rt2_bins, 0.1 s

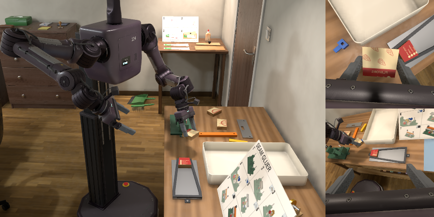R 385 -359 1148, 39 66 -64, 70 -66 -26, 110. L 451 62 912, 42 -12 -90, -11 -99 8, 71. Base. Camera 1052 -1237 1740, -46 77 -44, 86 51 1

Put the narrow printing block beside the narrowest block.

0 128 128 128 128 128 128 0 135 112 129 132 125 107 122 128 128 128
